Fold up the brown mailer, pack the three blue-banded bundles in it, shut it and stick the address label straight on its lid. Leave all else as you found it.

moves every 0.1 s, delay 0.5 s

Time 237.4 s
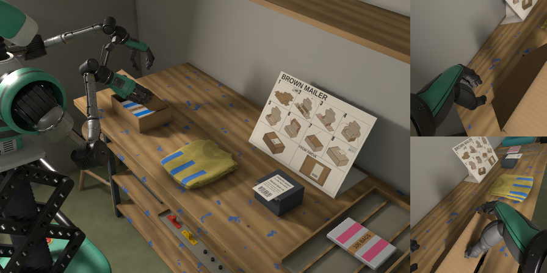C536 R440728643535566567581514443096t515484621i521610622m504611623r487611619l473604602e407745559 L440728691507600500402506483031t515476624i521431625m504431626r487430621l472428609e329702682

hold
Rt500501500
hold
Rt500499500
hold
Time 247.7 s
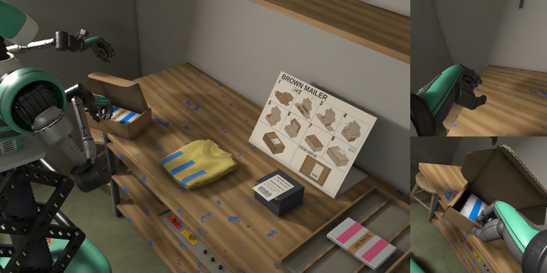C536 R401755633505599509547490588004t515536624i521554626m504555625r487555622l472554609e413747534 L403718696561579509480527406031t515476624i521430626m504431626r487430621l472428609e286709682

Rt502517493i499491497m500495498r501496499
Rt504529485i499485493m501492496r501495498l501499500
Rt504531483i499484492m501492496r501495498l501498500
Ri499484493r500494498
R501500501500501500500t504530484m500492497l501497499
R502500504500503500500
R505500508500505500500i502484493r501494497
R507500511500506500500
R509500513500507500500
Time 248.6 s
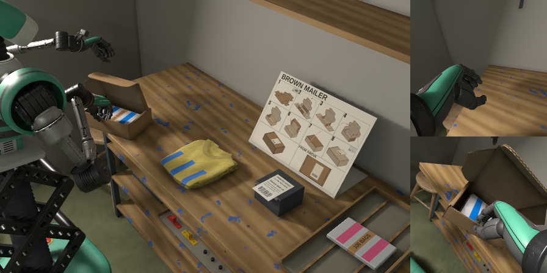C536 R400756632505599509547490588000t515542623i520554624m504555624r488555622l472555609e413747534 L403717696561579509480527406031t515476624i521430626m504431626r487430621l472428609e286709682

R509500514500507500500
R509500516501507500500i496485493r501497499l499500500
R510500517501508500500
R511500517500508500500
R511500517500508500500
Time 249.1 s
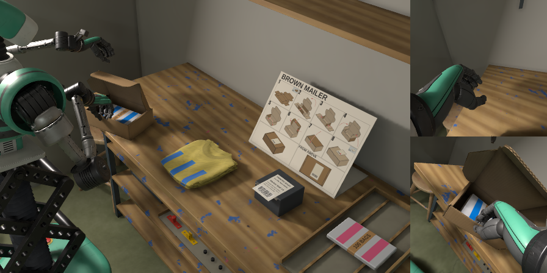C536 R402756635506599508551490586000t516542624i523554625m504554625r487553621l473553609e412747537 L402717696561579509480527406031t515476624i521430626m504431626r487430621l472428609e286709682

R511500517500508500500t503530484i501483492m501493496l501499500
R510500517500508500500
R510500516500507500500
R508500514500506500500
R508500512500505500500
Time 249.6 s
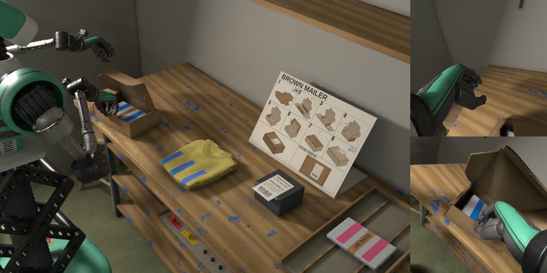C536 R406756643507599508561490579000t516542623i519554625m504554625r488553621l472553609e410747546 L402717696561579509480527406031t515476624i521430626m504431626r487430621l472428609e287709682

R507500511501505500500
R505500508501503500500
Rt498531484
Ri491483491m500495497
hold
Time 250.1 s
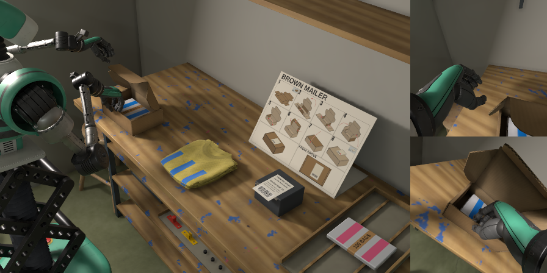C536 R411755650507600507571490570000t520541624i528553625m505553624r488552621l473552609e408746555 L402717696561579509480527406031t515476624i521430626m504431626r487430621l472428609e287709682

R500500500500500500500
Rt497531484i491482491
hold
Rt498524489i492483491m500496498
Rt500508497i499495498m500498499r500499500
Rt501499500i502500500m500500499r500501500
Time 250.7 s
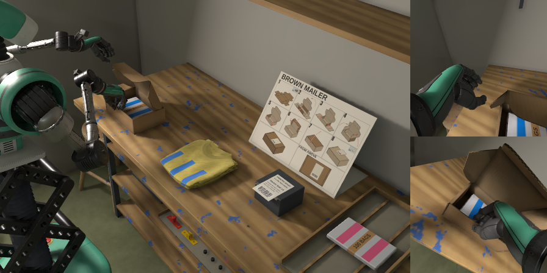C536 R413755654508599507574490567000t520541624i528553625m505553624r488552621l473552609e407746558 L402717696561579509480527406031t515476624i521430626m504431626r487430621l472428609e286709682

Rt500499500i501501500m500501500l500502500
Rt500498500i502502500m500502500r500502500l500503500
R500500500m500503500r500503500l500504500
Rt498494500i500506500m500506501r500508500l500508500
Rt497487500i497511500m500512501r500509500l500513501
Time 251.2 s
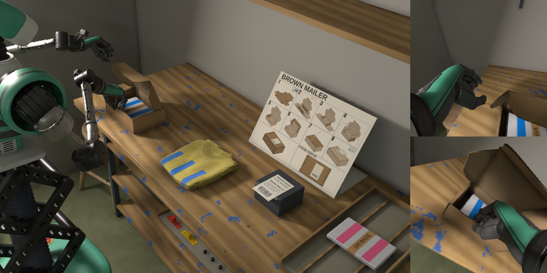C536 R413755654508599507574490566000t519541624i527554625m504554624r488553621l473552609e407746558 L402717696561579509480527406031t515476624i521430626m504431626r487430621l472428609e286709682

Rt497485500i495513500m500513501r500513500l498514501
Rt497490500i494510500r500511500l500512500
hold
Ri497502500
Rm500501500l500501500
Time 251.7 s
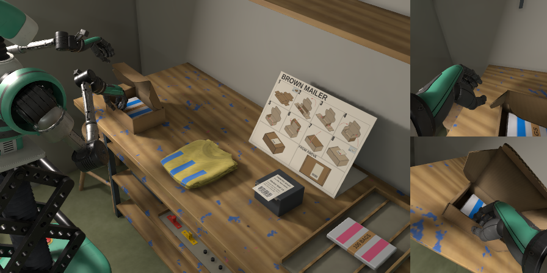C536 R414756654508599507574490567008t519535624i529559625m504559624r488559621l473559609e407746558 L403717696561579509480527406031t515476624i521430626m504431626r487430621l472428609e286709682

hold
R500497499501501499500
R500486493504505495500e503499498
R501476485507510491500e504500494
R504475468511514487500e506503479
R509481454512515486500t500501500i500499500m500498500r500499500l500498500e507506464
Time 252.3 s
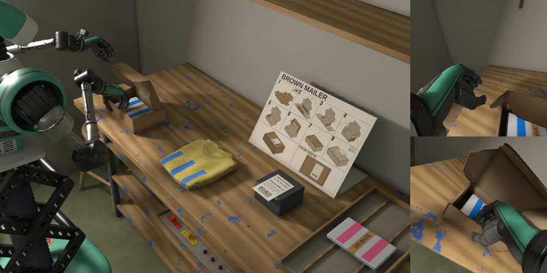C536 R414756654508599507574490567033t515523624i521571625m504571625r488571621l473574609e407746558 L403717696561579509480527406031t515476624i521430626m504431626r487430621l472428609e286709682

R519481451513518488500t500503499m500499500e508505462
R529477458515521491500t500510499i500496500m500498500l500499500e504503471
R540471469516525495500t500501500i500501500m499500500e487507484 L501501497498499498500
R548467475517528497500t500505499i500498500m500498500e471512497 L502503494497498496500
R551465478518529499500t500495501i500501501m500500501e475509508 L502504491496498495500
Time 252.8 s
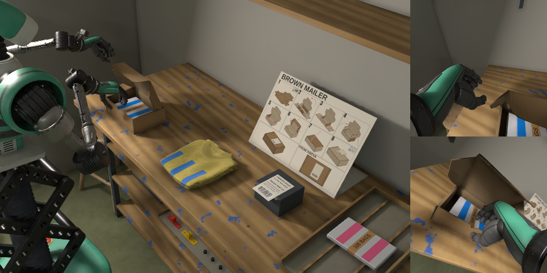C536 R415747646523596516580472553033t515523624i521571625m504571625r488571621l473574609e409746555 L402718696561579509480527406031t515476624i521430626m504431626r487430621l472428609e286708682

R550468480518526501500e490503512 L502505490496498496500
R541475491520512507500m500501500e498500504 L503504490497498496500
R531484501523496513500e496501492 L504504491497498496500
R524489507526486515500e496502483 L503504491496498496500
R520490508525485515500e501501480 L503503491496498496500
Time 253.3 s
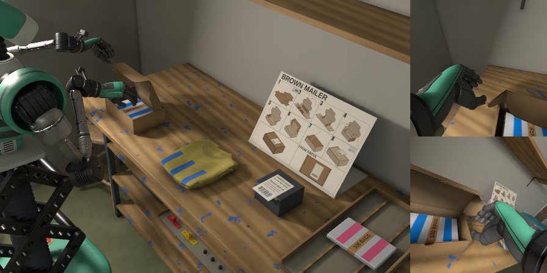C536 R433733629542586528588454509025t515529623i521569625m504569625r488571621l472572609e406749542 L403718694564577508482525405031t515476624i521430626m504431626r487430621l472428609e287709682

R513493505517490510500 L502502494498498497500
R506496502
hold
hold
hold
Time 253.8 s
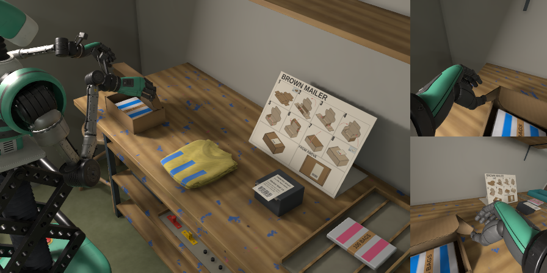C536 R449723628528577557596473491030t515524625i521570626m504570625r488571621l473572609e402751542 L405720690569573506487520403031t515476624i521430626m504431626r487430621l472428609e288713681

hold
R500508509500503501500 L512510501500503502500
R500515517501505502500e503499508 L523521502500505503500
R501519522501505502500e509497506 L527526502e520511498
R503518519501503501500e508497504 L523523501501502501500t500497500i500505500m500503500r500502500l500503500
